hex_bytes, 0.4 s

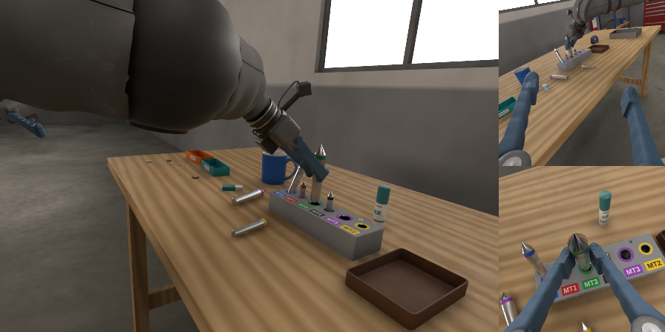R 151 162 617, 69 66 29, 39 0 -92, 22. L -446 84 725, 95 13 -30, -33 37 -87, 124. Camera 286, 1 25 97, 100 -5 0

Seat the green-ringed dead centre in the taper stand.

7A07FC858800800800FFF800800800800800800000
